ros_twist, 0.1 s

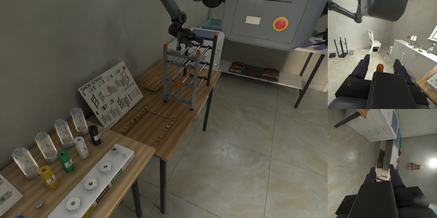R 520 -253 468, 67 55 -50, 37 34 87, 40. L 92 333 466, -44 -89 -8, -90 45 0, 70. Base. Camera -944 -87 862, 67 41 -62, 52 -85 0

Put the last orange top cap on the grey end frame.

right_twist: {linear: {x: 0.000, y: 0.000, z: 0.000}, angular: {x: 0.00, y: 0.00, z: 0.00}}
right_gripper: {position: 0.040}
left_twist: {linear: {x: 0.004, y: 0.013, z: 0.021}, angular: {x: 0.00, y: 0.00, z: 0.00}}
left_gripper: {position: 0.070}
cmd_vel: {linear: {x: 0.000, y: 0.000}, angular: {z: 0.00}}
